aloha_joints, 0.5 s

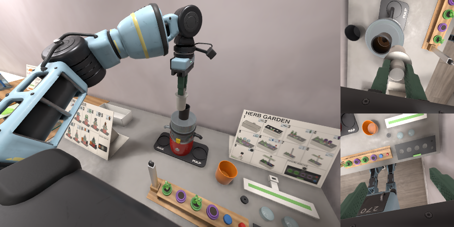R joints 0 140 48 101 -38 98 -137, 348 -256 1345, 0 0 -100, 0 -100 0, 110. L joints 126 26 -90 74 107 -103 -39, 530 156 1219, 0 -1 -100, -100 0 0, 26. Torso joints 488. Base. Head 23 38. Camera 132 35 1423, 72 31 -62, 40 -92 0
[2.206, 0.447, -1.577, 1.297, 1.869, -1.802, -0.686, 0.23, 0.002, 2.446, 0.830, 1.758, -0.656, 1.716, -2.389, 1.00, 0.488, 0.000, 0.000, 0.000, 0.409, 0.662]

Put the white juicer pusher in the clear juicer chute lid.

[2.194, 0.410, -1.582, 1.204, 1.844, -1.807, -0.730, 0.00, 0.000, 2.446, 0.829, 1.756, -0.657, 1.716, -2.391, 1.00, 0.488, 0.000, 0.000, 0.000, 0.409, 0.662]
